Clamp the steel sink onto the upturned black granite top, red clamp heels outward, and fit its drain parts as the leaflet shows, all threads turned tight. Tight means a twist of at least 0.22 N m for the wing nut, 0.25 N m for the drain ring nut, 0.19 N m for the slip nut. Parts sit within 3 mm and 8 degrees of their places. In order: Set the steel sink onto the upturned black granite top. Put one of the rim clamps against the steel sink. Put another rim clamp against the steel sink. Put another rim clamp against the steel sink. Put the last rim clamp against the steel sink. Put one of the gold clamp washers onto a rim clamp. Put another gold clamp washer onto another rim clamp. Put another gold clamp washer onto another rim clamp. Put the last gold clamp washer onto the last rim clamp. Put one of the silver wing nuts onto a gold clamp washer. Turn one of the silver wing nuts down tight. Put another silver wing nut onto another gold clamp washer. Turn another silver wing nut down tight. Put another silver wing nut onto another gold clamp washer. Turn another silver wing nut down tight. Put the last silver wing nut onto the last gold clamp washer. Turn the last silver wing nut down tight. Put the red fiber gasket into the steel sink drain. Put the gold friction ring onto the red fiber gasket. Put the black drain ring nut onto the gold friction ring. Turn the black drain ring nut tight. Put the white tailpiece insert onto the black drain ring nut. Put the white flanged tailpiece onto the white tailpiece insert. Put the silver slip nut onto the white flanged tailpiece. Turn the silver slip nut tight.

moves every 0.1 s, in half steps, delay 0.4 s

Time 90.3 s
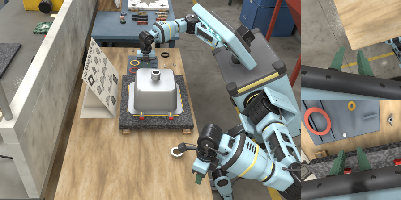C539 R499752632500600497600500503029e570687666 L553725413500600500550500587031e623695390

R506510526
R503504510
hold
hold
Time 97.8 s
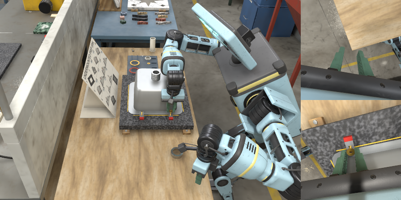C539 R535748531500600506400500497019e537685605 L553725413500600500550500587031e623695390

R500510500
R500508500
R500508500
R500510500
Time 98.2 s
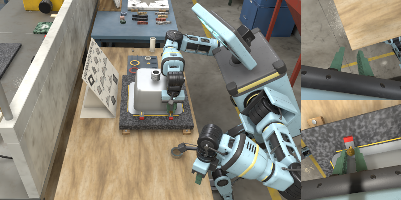C539 R535749531500600505400500497019e537686605 L553725413500600500550500587031e623695390

R500510500
R500510500
R500510500
R500508500
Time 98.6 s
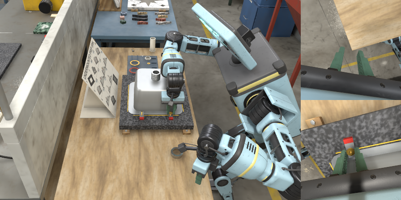C539 R535751531500600505400500497019e537687605 L553725413500600500550500587031e623695390

R500504500
hold
hold
R500502500500500500510
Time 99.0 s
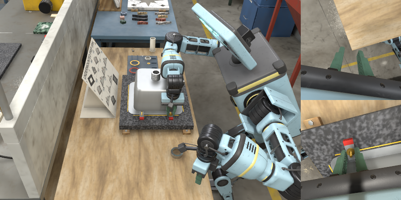C539 R535754531500600506400500497019e537688605 L553725413500600500550500587031e623695390

hold
hold
hold
R500484500
R500460500
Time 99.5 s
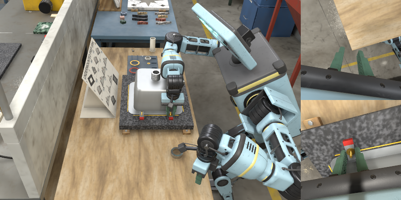C539 R535754531500600505400500497028e537689605 L553725413500600500550500587031e623695390

R498432504
R499410510500502500500
R496396522500504500500
R495386533500506500500
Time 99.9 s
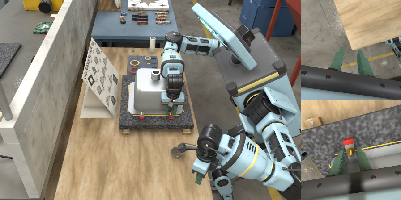C539 R535752531500600505400500497029e537688605 L553725413500600500550500587031e623695390

R490390553500508500500e522444550
R487406579500514500500e528454572
R483428602500520500500e534470589
R480450616500524498500e539486599
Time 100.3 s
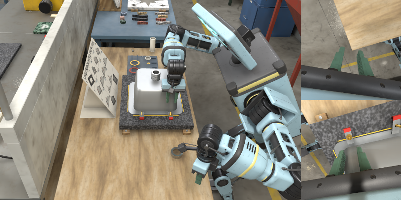C539 R534731534500600505400500499029e538679608 L553725413500600500550500587031e623695390

R478468622500526498500e543500601
R479486624500528500500e549510602
R479504626500530500500
R479520626500532500500
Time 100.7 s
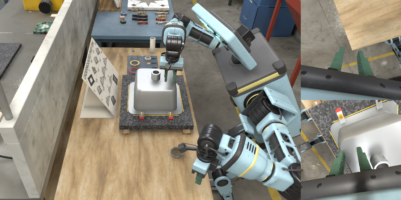C539 R531712553500600504401500511029e544669623 L553725413500600500550500587031e623695390

R478532622500534500500
R478540618498532500500
R478548616498532502500e562536567
R480554616500532502500e561532557
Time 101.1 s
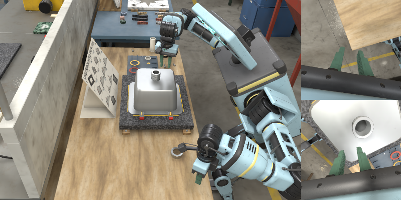C539 R526710581501600503405500533029e555671646 L553725413500600500550500587031e623694390

R480560612500528500500e556534547
R479566610500528500500
R479566608500528502500
R481568608500526502500
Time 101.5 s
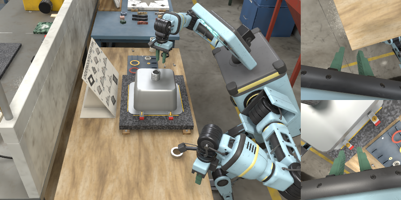C539 R521720607501600501417500555029e568680663 L553725413500600500550500587031e623694390

R481568608500524502500
R481568608500522502500
R481568608500520502500
R479568608500518500500e510514505
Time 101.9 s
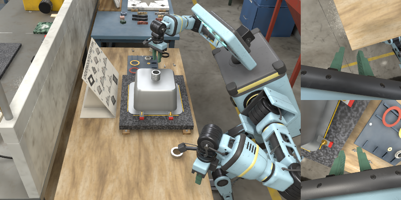C539 R516734632501600501430500572029e579688672 L553725413500600500550500587031e623695390

R481566602500512500500e504508502
R482560594500508502500
R484548574
R488530547
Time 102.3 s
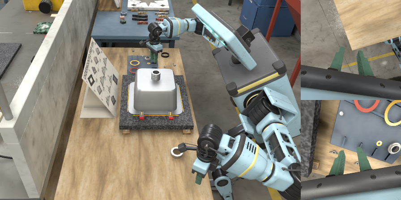C539 R512749656501600500443500582029e586694676 L553725413500600500550500587031e623695390

R492516525
hold
hold
hold
